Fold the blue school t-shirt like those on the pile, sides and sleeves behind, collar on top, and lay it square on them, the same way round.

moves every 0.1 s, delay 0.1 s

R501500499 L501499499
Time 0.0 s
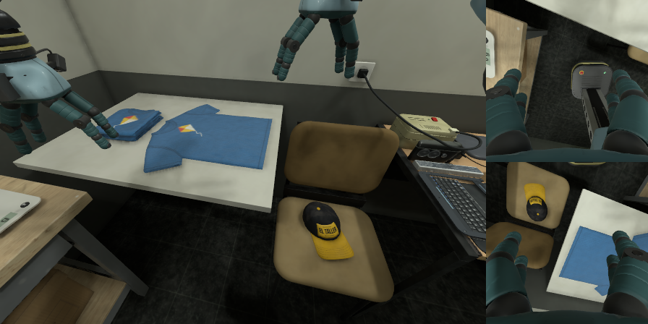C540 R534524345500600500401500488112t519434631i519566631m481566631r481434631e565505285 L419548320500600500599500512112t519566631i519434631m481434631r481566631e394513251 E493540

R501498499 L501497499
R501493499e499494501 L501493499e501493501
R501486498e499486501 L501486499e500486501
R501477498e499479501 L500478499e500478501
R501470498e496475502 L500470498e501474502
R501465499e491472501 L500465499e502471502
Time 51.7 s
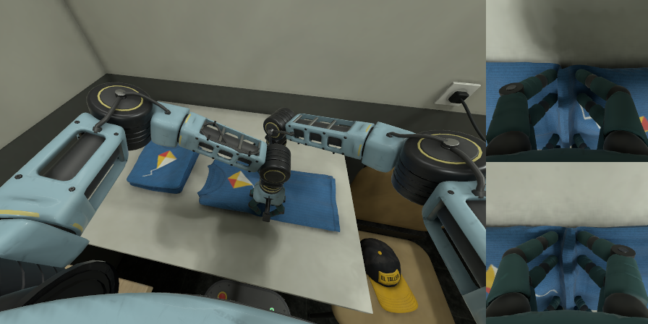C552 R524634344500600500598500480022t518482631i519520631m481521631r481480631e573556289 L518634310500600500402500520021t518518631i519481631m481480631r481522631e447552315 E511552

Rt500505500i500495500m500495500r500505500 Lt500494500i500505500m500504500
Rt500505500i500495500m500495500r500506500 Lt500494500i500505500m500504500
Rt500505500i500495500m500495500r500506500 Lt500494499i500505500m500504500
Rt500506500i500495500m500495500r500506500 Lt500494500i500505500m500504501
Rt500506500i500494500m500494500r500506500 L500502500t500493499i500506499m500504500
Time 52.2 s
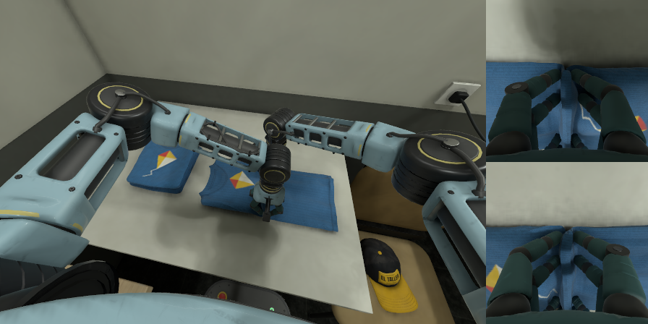C552 R524634344500600500598500480011t518488631i519515631m481517631r481485632e573556289 L518634310500600500402500520009t518511632i519486631m481485631r481523631e447552315 E511552

Rt500506499i500494499r500507499 Lt500499499i500507499m500505500e502498500
Rt500507499i500493499m500494499r500507499 Li500502499m500506500
Rt500502499i500497499m500493499r500507499
Rm500497499r500507499 Lm500506499
Rt500507497i500489496m500491496r500509496 Lm500506500
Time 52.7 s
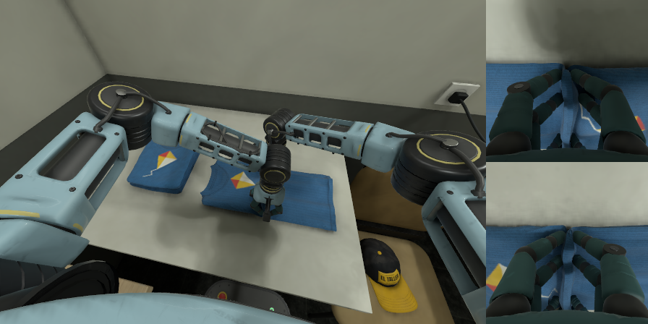C552 R524635344500600500598500480005t518492632i519513632m481514632r481489632e573557290 L518635310500600500402500520008t518511632i519487632m481490632r481524631e447551315 E511552

Rt500519491i500474486m500475487r500525486 Lt500499500m500506500
Rt500527483i500461473m500462474r500536473 Lm500505500
Rt500530480i500458468m500459470r500539469 Li500501500m500506500
Lt500493498i500509497m500509496r500493499
Rt500529481 Lt500483491i500525487m500524485r500475491
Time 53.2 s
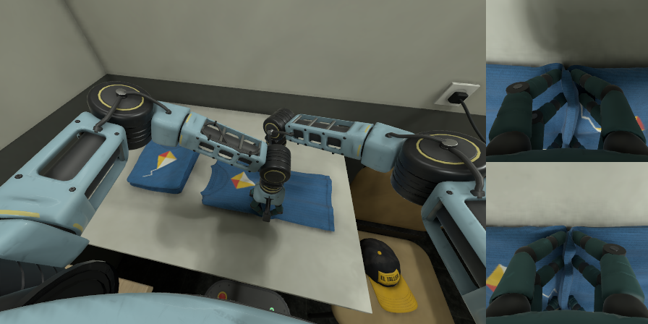C552 R524635344500600500598500480003t518493631i519512632m481512631r481493631e573557289 L518635310500600500402500520009t518511632i519486631m481495632r481524631e447551315 E511552

Lt500473484i500537475m500535471r500462480
Lt500471482i500540471m500536469r500461477
Li500539471
Lr500464478
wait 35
R500497500 L498496499
R498492500 L497491499
R497487501 L495486499
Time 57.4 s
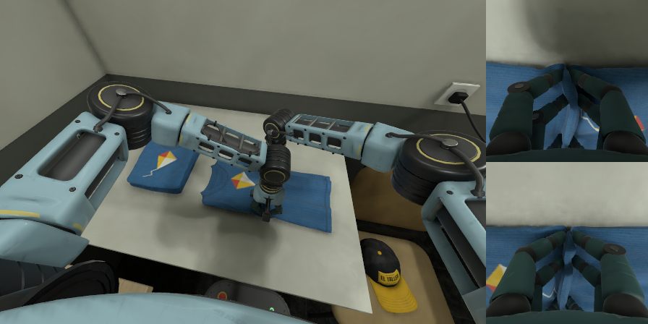C552 R524635344500600500598500480003t518493631i519512632m481511631r481493631e573557289 L518635310500600500402500521003t518509631i519489630m481499630r481518629e447551315 E511552

R495483500 L494483499
R493479500 L493480499
R491477500 L492478500
R490475501 L490476501
R488475502 L488475502
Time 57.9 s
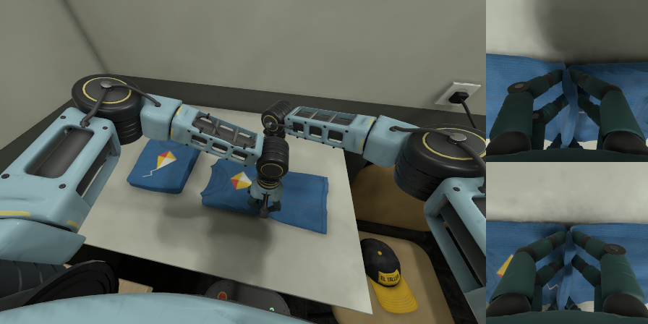C552 R522628344500600500598500480003t518493631i519512632m481511631r481493631e572553289 L515628310500600500402500520003t518509630i519489630m481499630r481518629e443548314 E511552

R486473502500500501500 L486473502
R484472502500500502500 L484472503500500501500
R483471502 L482471502500500502500e484482496
R482470503500500502500 L481470503500500503500
R480468503501500503500 L481469503
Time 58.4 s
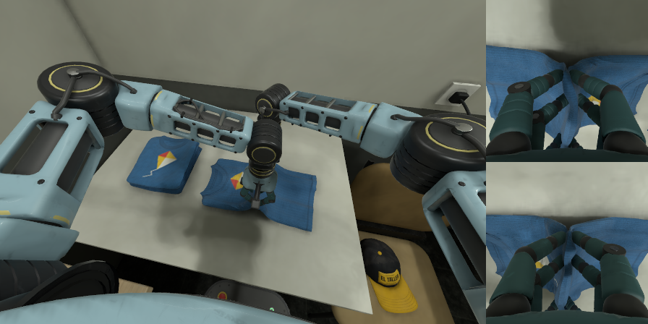C552 R517618345499600500598501480003t518493631i519512632m481511631r481493631e569549290 L510617311500600500402500521003t518509630i519489630m481499630r481518629e436542313 E511552

R480468503501500503500 L480468503501500503500
R480467503501500504500 L480467503501500504500
R480467503501500504500 L480467503501500505500
R480466503501500505500 L480467503501500506500
R481466502501500505500 L480467503501500506500
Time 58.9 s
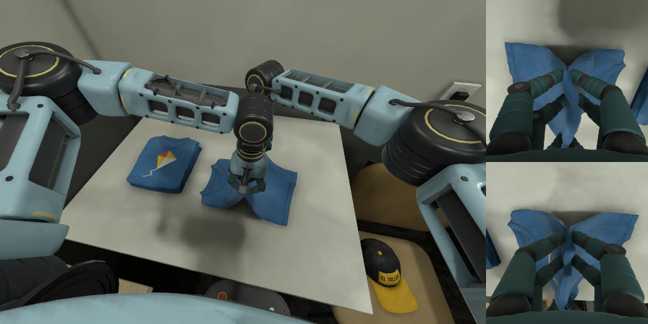C552 R509605347495600501598505480003t518493631i519512632m481511631r481492631e564544290 L502604313496600501402495521003t518509631i519489630m481499630r481518629e429535311 E511552

R481466502501500506500 L482466502501500506500
R483466502501500506500 L483466502501499506500
R484466501501500506500 L485466501501500506500e495483493
R486467500501501506500 L485467500501500506500e496484493
R487467499502501506500 L487467499501500506500e498483493
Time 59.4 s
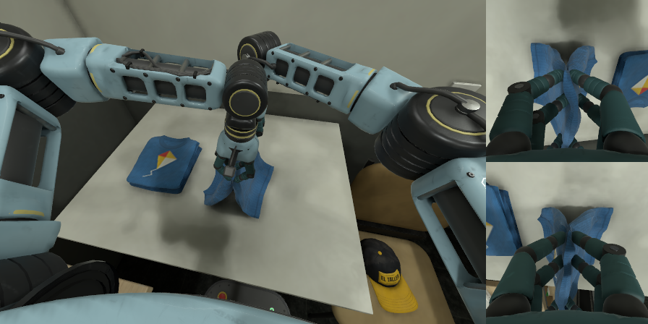C552 R501591348488599502597512480003t518493631i519512631m481511631r481492631e559540290 L494591314488599502403488520003t518509631i519489630m481499630r481518629e425529308 E511552

R489468497502500505500 L489468498501500506500
R493468497501500505500i500459469 L493469497501500505500
R496470496501500505500 L495470496501499505500
R498472496 L497472496501499505500
R499474495501500504500 L499474495501500504500
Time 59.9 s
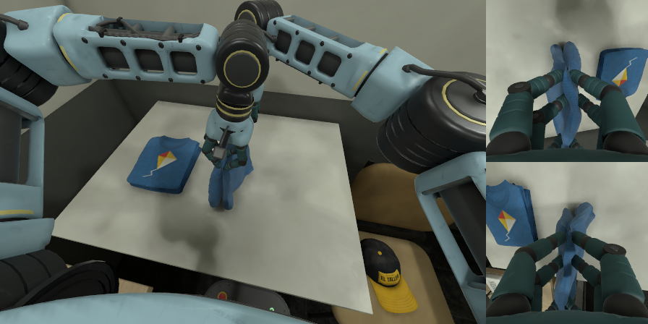C552 R497579348481598504596519480003t518493631i519512631m481511631r481492631e557535289 L490579314481598504404481520003t518509631i519490630m481499630r481518629e424524305 E511552

R499476495m500461471 L499476495501500503500
R499478495501500503500 L500479495501500503500
R499482495 L499481496e505488494
R500485496500500502500e500492497 L500485496500500502500e504487494
R500490497 L500490497e503490495
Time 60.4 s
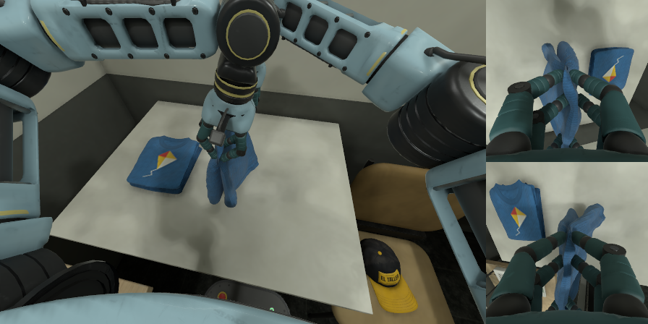C552 R496569347477597505595523480003t518493631i519512631m481511631r481492631e558531288 L489569313477597505405477520003t518509631i519490630m481499630r481518629e425519304 E511552

R501494498 L500494497500500501500
hold
hold
L501500499
hold
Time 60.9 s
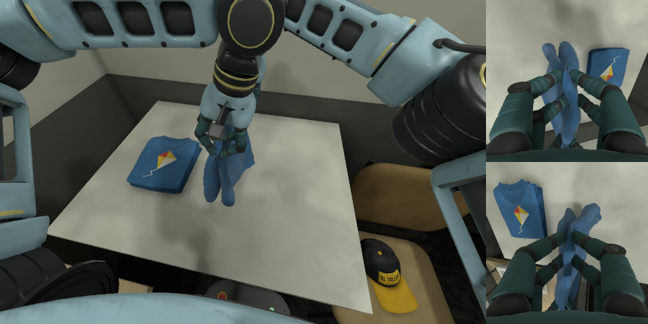C552 R496567347476597504595524480003t518493631i519512631m481511631r481492631e558530287 L488567312476597505405476520003t518509631i519490630m481499630r481518629e426517302 E511552

hold
hold
R501499498
L501499498
hold
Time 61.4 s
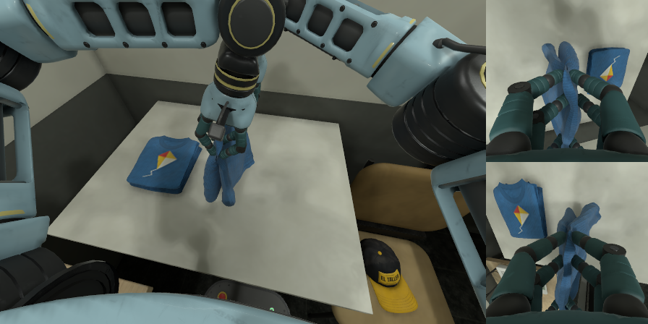C552 R496567347476597504595524480003t518493631i519512631m481511631r481492631e558530287 L489567312476597505405476520003t518509631i519490630m481499630r481518629e426517302 E511552

R501499498
hold
hold
hold
R501500498
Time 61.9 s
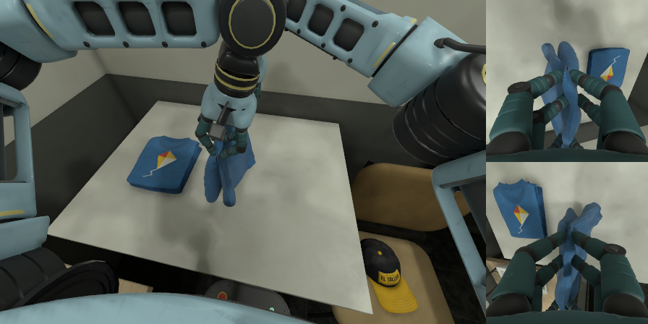C552 R496567346476597504595524480003t518493631i519512631m481511631r481492631e558530287 L489567312476597505405476520003t518509631i519490630m481499630r481518629e426517302 E511552

hold
hold
hold
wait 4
B503500506
B509501518
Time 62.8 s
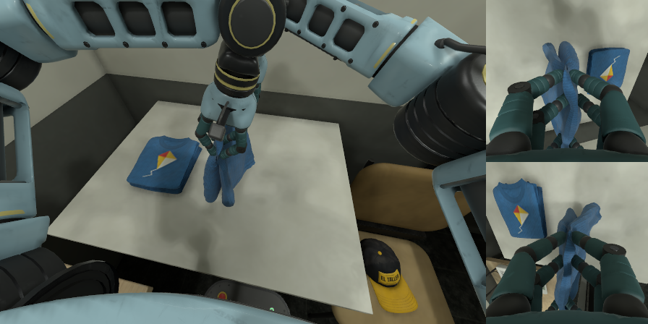C552 R496567346476597504595524480003t518493631i519512631m481511631r481492631e559530287 L489567312476597505405476520003t518509631i519490630m481499630r481518629e426517302 E511552

B517501533
B523502547
B529503558
B533503565
B535504570
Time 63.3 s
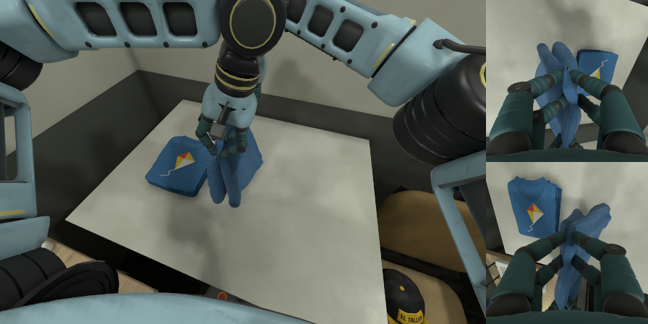C552 R496567347476597504595524480002t519493631i519512631m481511631r481492631e559530284 L489567312476597505405475520003t518509631i519490630m481499630r481518629e428517303 E511552

B535504572
B535504570
B532503564
B527503555
B522502544
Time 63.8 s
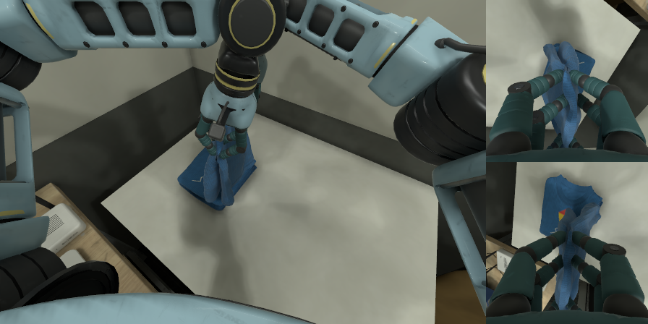C552 R496567346476597504595524480002t519493631i519512631m481511631r481492631e560530284 L489567312476597505405476520003t518509631i519490630m481499630r481517629e428516302 E511552

B515501531
B508501516
L502499497
hold
hold
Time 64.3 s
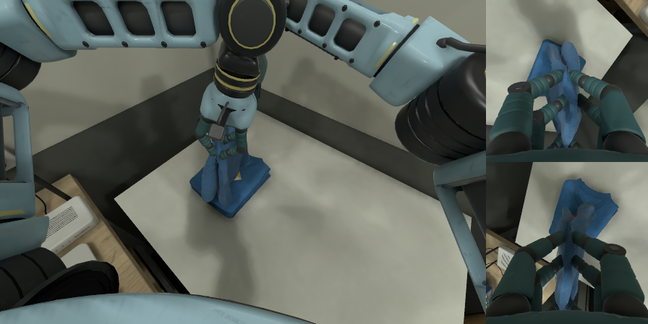C552 R496567346476597504595524480002t519493631i519512631m481511631r481492631e559529287 L489567312476597505405476520003t518509631i519490630m481499630r481517629e426516302 E511552

hold
hold
hold
hold
hold
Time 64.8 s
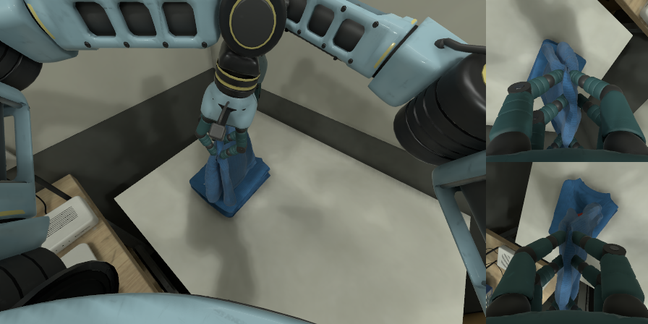C552 R496567346476597504595524480002t519493631i519512631m481511631r481492631e559530287 L489567312476597505405476520003t518509631i519490630m481499630r481517629e426517302 E511552

hold
hold
hold
hold
hold
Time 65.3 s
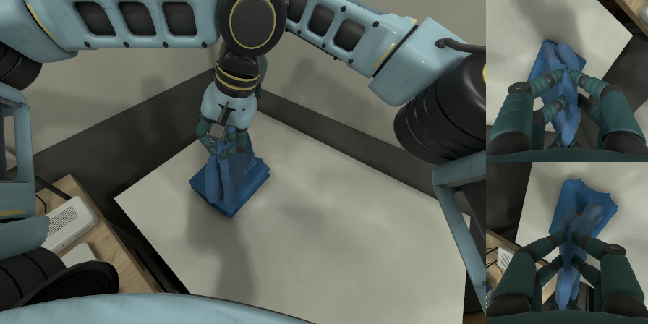C552 R496567346476597504595524480002t519493631i519512631m481511631r481492631e558530287 L489567312476597505405476520003t518509631i519490630m481499630r481517629e426517302 E511552

hold
hold
hold
hold
hold
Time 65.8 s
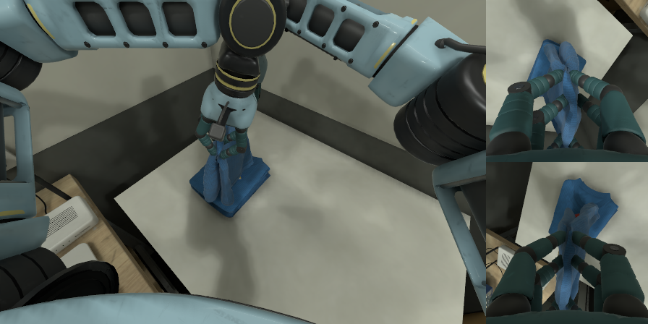C552 R496567346476597504595524480002t519493631i519512631m481511631r481492631e558530287 L489567312476597505405476520003t518509631i519490630m481499630r481517629e426517302 E511552

hold
hold
hold
hold
hold
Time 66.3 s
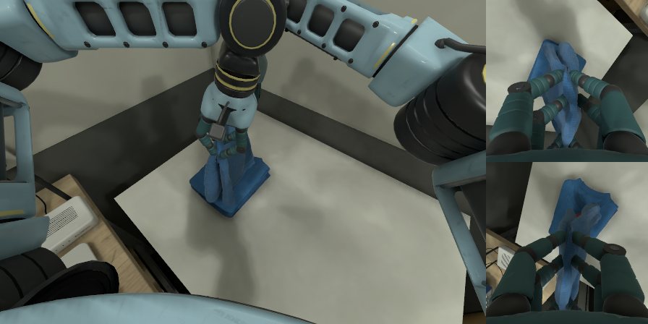C552 R496567346476597504595524480002t519493631i519512631m481511631r481492631e558530287 L489567312476597505405476520003t518509631i519490630m481499630r481517629e426517302 E511552

hold
hold
hold
hold
hold
R503499499501503500500 L499499500501503500500
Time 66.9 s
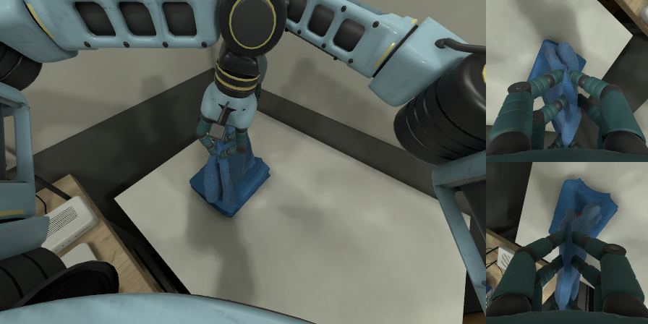C552 R496567346476597504595524480002t519493631i519512631m481511631r481492631e558530287 L489567312476597505405476520003t518509631i519490630m481499630r481517629e426517302 E511552

R506499500501507501500 L497499502501507501500
R509499500501511501500 L495499504501511501500
R511499501500513501500 L495499505501513501500
R511499501500514501500 L494499507500514501500
R512498501500516501500 L494499508500515501500e493499497
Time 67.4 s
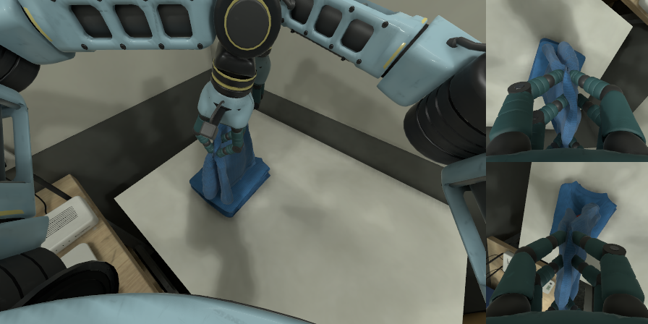C552 R498567347476597508592525471002t519493631i519512631m481511631r481492631e562529287 L487567313476597508408475529003t518509631i519490630m481499630r481517629e425517302 E511552

R512498501501517501500 L494499510501517501500e493494494
R514499501501518501500 L494499511501518501500e492495494
R514499501501518501500 L494499512501519501500e492499497
R515499501500519501500 L494499513501519501500e492503499
R515499501500520501500 L495499515501520501500
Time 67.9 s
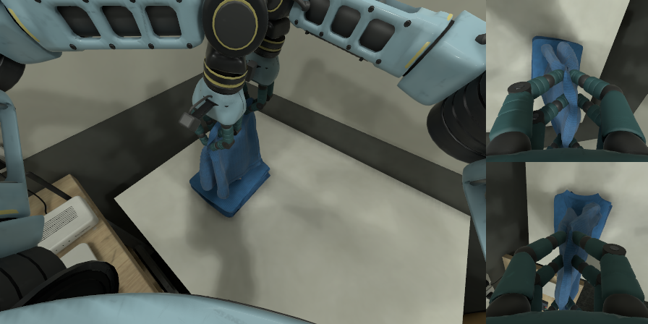C552 R503567348477596514583527451002t519493631i519512631m481511631r481492631e567528286 L485567318478597514417474549003t518509631i519490630m481499630r481517629e422517301 E511552

R514499501501521501500 L495499517501520502500
R515499501501521501500 L496499518502521502500
R515499501501521501500 L496499519502521502500
R515499501501522501500 L497499521502522501500
R514499501502522501500 L498499522502522501500
